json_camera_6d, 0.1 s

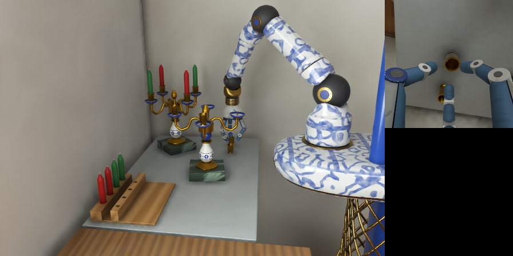R 175 39 1566, 2 95 30, -90 -11 43, 41, tips 0 -29 146, 25 14 146, -25 15 146. Base. Camera 1395, -3 -95 -30
{"arm": {"position": [0.175, 0.039, 1.566], "rotation": [-0.442, 0.283, -0.852, -0.897, -0.113, 0.428], "gripper": 0.041, "thumb": [0.000, -0.029, 0.146], "index": [0.025, 0.014, 0.146], "middle": [-0.025, 0.015, 0.146]}, "base": [0.000, 0.000, 0.000]}

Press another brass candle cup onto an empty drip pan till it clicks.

{"arm": {"position": [0.175, 0.038, 1.566], "rotation": [-0.442, 0.283, -0.851, -0.897, -0.115, 0.428], "gripper": 0.042, "thumb": [0.000, -0.028, 0.146], "index": [0.025, 0.015, 0.147], "middle": [-0.025, 0.015, 0.146]}, "base": [0.000, 0.000, 0.000]}
